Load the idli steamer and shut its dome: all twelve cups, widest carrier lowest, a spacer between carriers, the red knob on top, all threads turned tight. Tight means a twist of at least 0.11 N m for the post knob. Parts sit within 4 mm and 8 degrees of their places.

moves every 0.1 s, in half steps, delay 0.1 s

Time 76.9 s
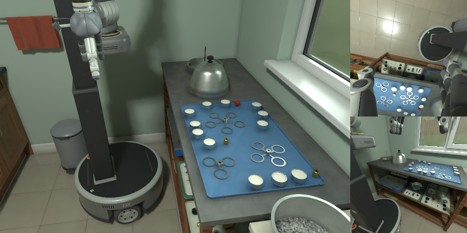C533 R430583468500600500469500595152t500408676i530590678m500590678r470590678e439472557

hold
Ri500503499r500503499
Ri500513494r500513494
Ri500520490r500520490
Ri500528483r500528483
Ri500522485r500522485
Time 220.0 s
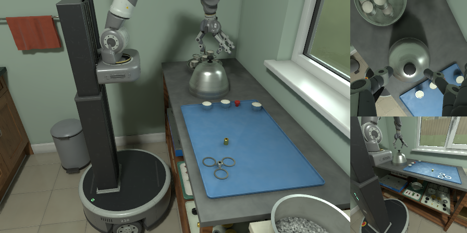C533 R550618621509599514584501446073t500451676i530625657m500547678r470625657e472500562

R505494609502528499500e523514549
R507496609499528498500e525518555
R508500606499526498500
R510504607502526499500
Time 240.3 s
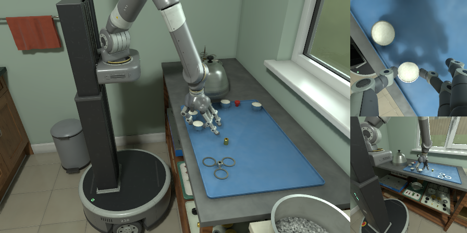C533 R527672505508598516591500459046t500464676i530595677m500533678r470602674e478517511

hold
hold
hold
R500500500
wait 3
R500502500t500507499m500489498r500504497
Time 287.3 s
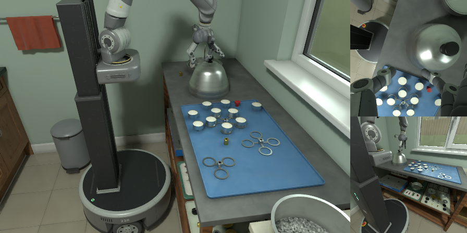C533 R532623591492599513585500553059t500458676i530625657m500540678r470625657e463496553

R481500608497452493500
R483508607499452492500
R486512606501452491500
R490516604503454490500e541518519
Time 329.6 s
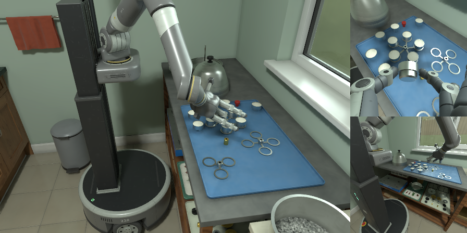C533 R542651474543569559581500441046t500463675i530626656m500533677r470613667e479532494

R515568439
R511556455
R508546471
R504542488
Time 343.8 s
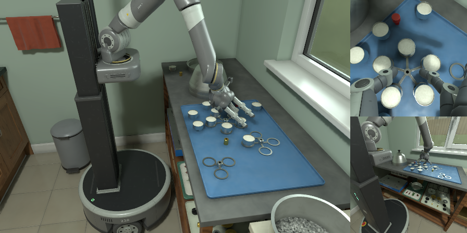C533 R561666518534588535572500430048t500463675i530625657m500534678r470625657e498523530

R500518500t500504500m500496500
R498528501t500504500m500496500
R500530500t500504500m500496500
R500528500t500504500m500496500e514520497
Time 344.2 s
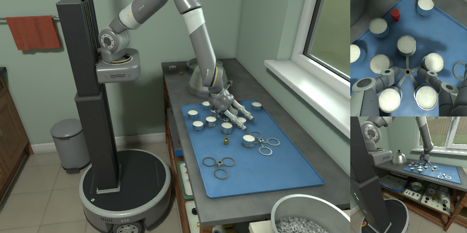C533 R561672518534588535572500430039t500467675i530625657m500530678r470625657e500526528

R500526500t500504500m500496500
R500520500t500504500m500496500
R499510498t500504500m500496500
Rt500504501m500496501
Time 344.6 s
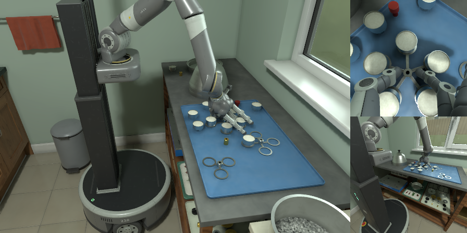C533 R561676518534588535572500430030t500472675i530625657m500525678r470625657e502529527

Rt500504501m500496501
Rt500504500m500496500
Rt500505500m500494500
Rt500506500m500494500
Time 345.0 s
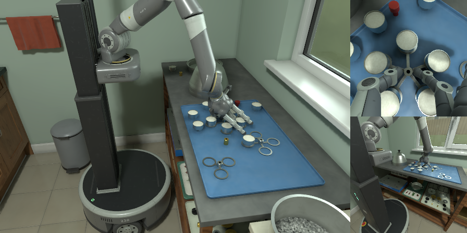C533 R561676518533588535572500430023t500474676i530625657m500520678r470625657e502529527

Rm500498500
Rt500506499m500500499
Rt500506499
Rt500502499m500498499
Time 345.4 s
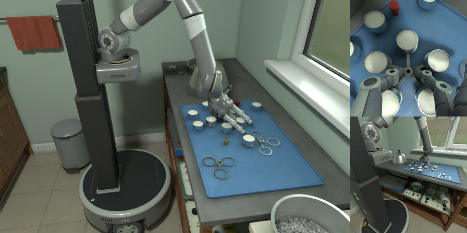C533 R561676518533588535572501430019t500478676i530625657m500521678r470625657e502529527

Rt500508497i500497503m500485495r500497503
Rt500516494i500493506m500472489r500493506
Rt500523490i500493506m500464482r500493506
Ri500492506r500492506
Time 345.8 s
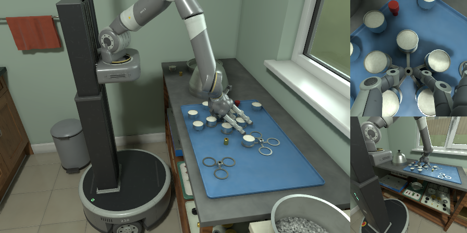C533 R561676518533588535572500430015t500480675i530619662m500518678r470619662e502529527

Ri500492506r500492506
Ri500492506r500492506
Ri500492505r500492505
Ri500492505r500492505
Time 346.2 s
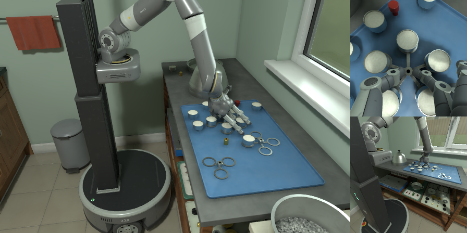C533 R561676518534588535572500430015t500480675i530609669m500518678r470610669e502529527

Ri500506495r500505496
Ri500512491r500512491
Ri500512491r500512491
Ri500510492r500511491
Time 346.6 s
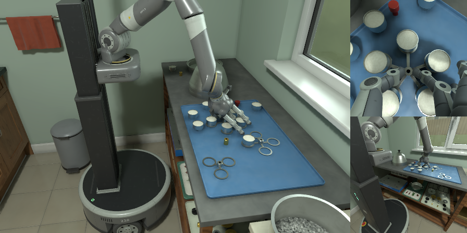C533 R561676518534588535572500430015t500480675i530617662m500518678r470619662e502529527

Rr500506495
Ri500505496
hold
hold
hold
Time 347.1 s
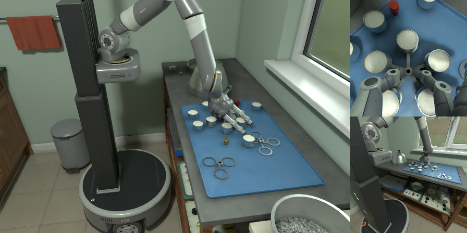C533 R561676518534588535572500430015t500480675i530625656m500518678r470625657e502529527

hold
R501496502
R500490500
R500486500500500500500
R500488500
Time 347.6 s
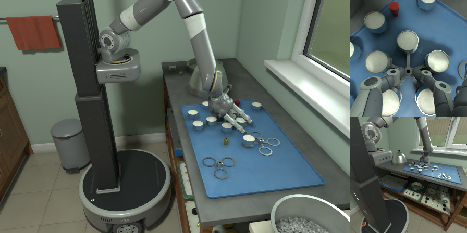C533 R561674518533588535572500430015t500480675i530625656m500517678r470625657e501528527

R500492500
R500492500
R499490498
R500484500
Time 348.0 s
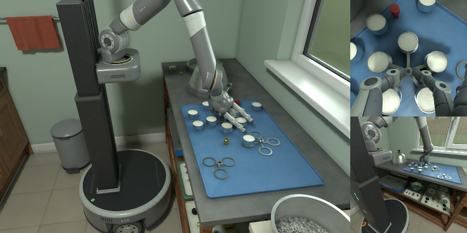C533 R561673518533588535572500430014t500480675i530625656m500517678r470625657e501527528

R500470500
R500456504
R501440515
R504426526
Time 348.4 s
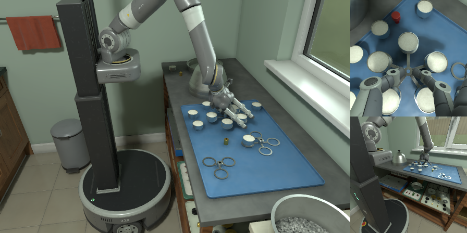C533 R562662520534588535572500430014t500480675i530625656m500517678r470625657e497521532

R506420538
R508422550
R509426557
R509428563
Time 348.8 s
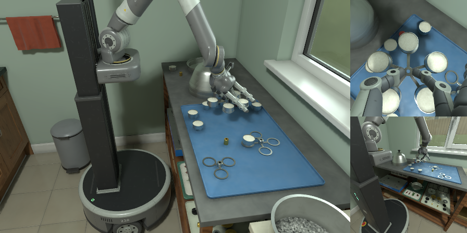C533 R563647530534588534571500430014t500480675i530625656m500517678r470625657e488510542

R508432566
R505436569
R503438571
R505440575
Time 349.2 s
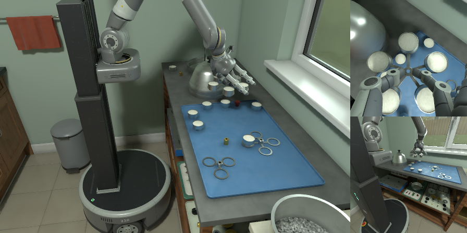C533 R564633545534588534571500430014t500480675i530625656m500517678r470625657e478502551

R504446578
R502450578
R499452582
R498456584500498500500
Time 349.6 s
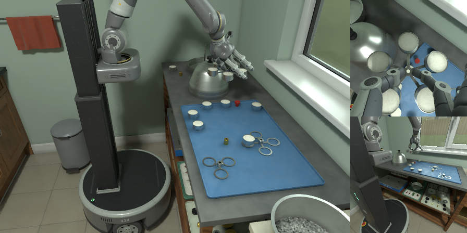C533 R564621565533588534572500430014t500480675i530625656m500517678r470625657e469497558

R498462586
R496464587502496499500
R495468588502494499500
R493472588
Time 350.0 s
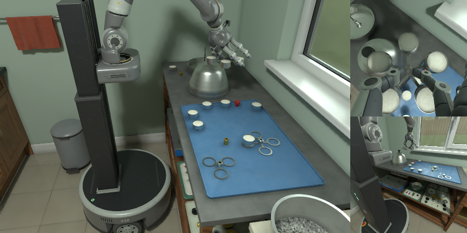C533 R563614584532588535574500432014t500480675i530625656m500517678r470625657e462495563

R491478591500496500500
R490482592500494500500
R490484592502494499500
R490488592502494499500
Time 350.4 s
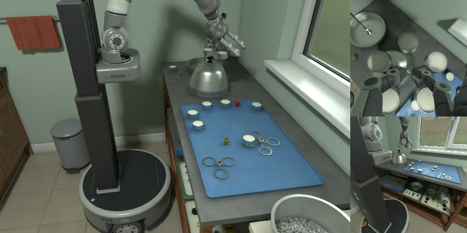C533 R561612602531588536576500435014t500480675i530625656m500517678r470625657e459494567

R490492592
R488496592500496500500
R488500592500494500500
R487502590502494499500
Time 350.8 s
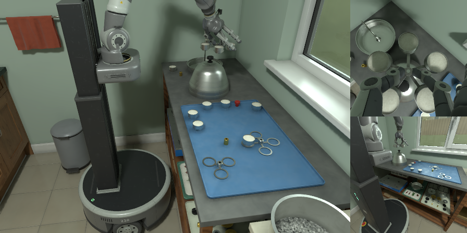C533 R559611625530588538578500438014t500480675i530625656m500517678r470625657e460495573

R487504590502494499500
R485506591502494499500
R485510591500494500500e509512546
R487512590500494500500e510516550
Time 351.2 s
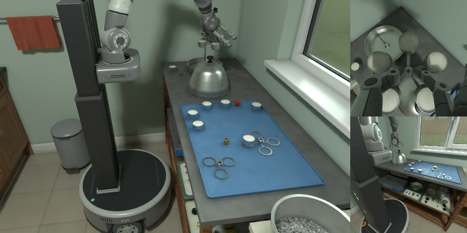C533 R555614646528588539581501441014t500480675i530625656m500517678r470625657e462498581

R488514592e512518544
R488516588501496497500
R488516588501494497500
R491518589
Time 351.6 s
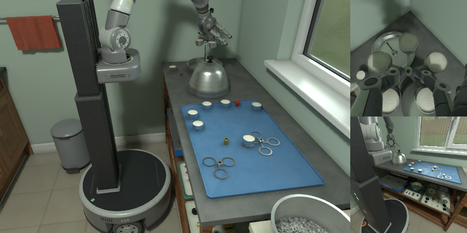C533 R553618663527588540583500444014t500480675i530625656m500517678r470625657e465502591

R491520589502496499500
R492520586502496499500
R494520579
R495520572502498499500
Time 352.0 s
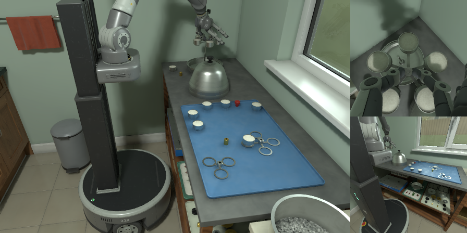C533 R551623683526588541584500446014t500480675i530625656m500517678r470625657e468509603

R497518559
R497516544500498500500
R499514526
R500510513
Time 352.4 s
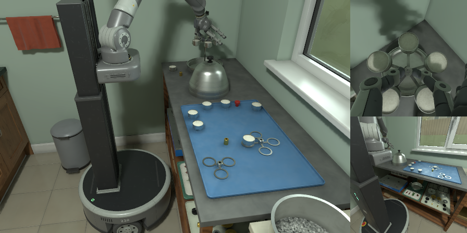C533 R551628693525588540585500447014t500480675i530625656m500517678r470625657e469515611

R499504503
hold
hold
hold
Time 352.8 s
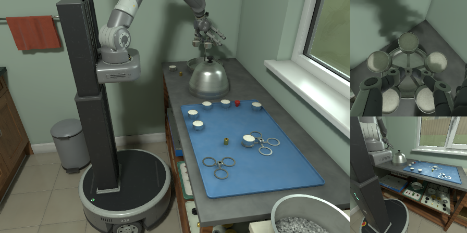C533 R551629694525588541585500447014t500480675i530625656m500517678r470625657e470515611

hold
R500500500
R500506500500498500500
R499508498500496500500
R499508498
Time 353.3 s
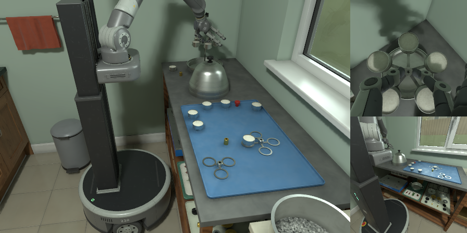C533 R551630694525588541586500448014t500480675i530625656m500517678r470625657e471516611

R499508498500498500500
R499508498
R499508498500498500500
hold
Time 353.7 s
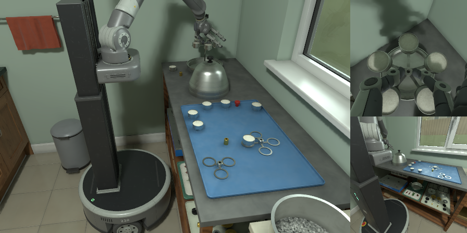C533 R551633694524588541586500450014t500480675i530625656m500517678r470625657e472517611

R500502500
hold
hold
hold
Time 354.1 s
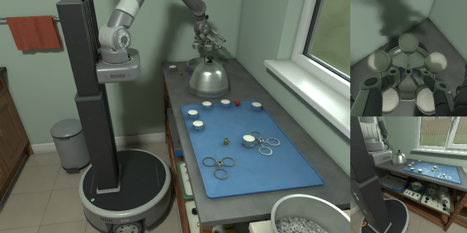C533 R551633694524588541586500450014t500480675i530625656m500517678r470625657e472517611

hold
R500498500
R500504500
R500508500
R498508501
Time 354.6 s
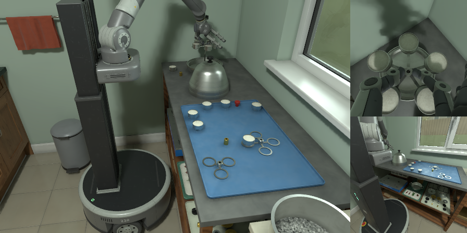C533 R551634694524588541586500450014t500480675i530625656m500517678r470625657e473518612

R498508501
R500508500
R500510500
R500510500
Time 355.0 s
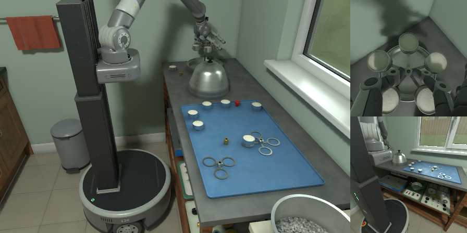C533 R551637694524588541586500450014t500480675i530625656m500517678r470625657e474519612

R500510500
R500510500
R500510500
R500508500
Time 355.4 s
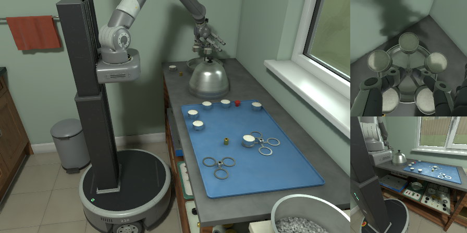C533 R551639694524588541586500450014t500480675i530625656m500517678r470625657e475520612

R500508500
R500510500
R500510500
R500508500
